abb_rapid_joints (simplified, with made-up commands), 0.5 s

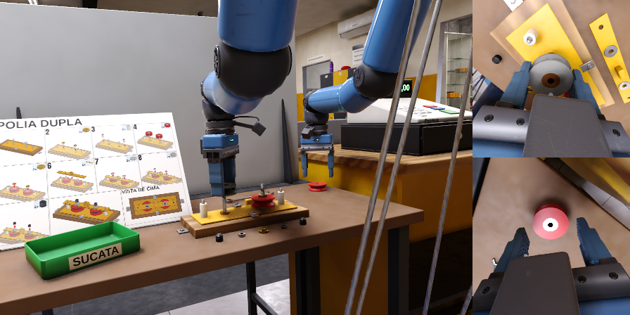R joints 35 26 64 0 -90 33, 494 -508 54, 0 0 -100, -93 -36 0, 70. L joints -36 25 70 0 -96 58, 490 -83 86, 0 0 -100, 37 -93 0, 56. Torso joints 764. Base. Camera -65 460 245, 68 -72 -12, -73 -68 -5
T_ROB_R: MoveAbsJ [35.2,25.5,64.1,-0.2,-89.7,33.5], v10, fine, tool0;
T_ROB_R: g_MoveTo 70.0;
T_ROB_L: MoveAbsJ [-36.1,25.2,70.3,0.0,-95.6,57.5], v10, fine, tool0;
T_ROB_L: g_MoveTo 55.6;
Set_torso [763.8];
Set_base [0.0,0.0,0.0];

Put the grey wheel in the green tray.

T_ROB_R: MoveAbsJ [35.1,25.5,64.3,-0.2,-89.7,33.5], v10, fine, tool0;
T_ROB_L: MoveAbsJ [-29.6,22.5,78.6,0.0,-101.2,51.1], v150, fine, tool0;
T_ROB_L: g_MoveTo 45.6;
Set_base [0.0,-0.1,0.0];
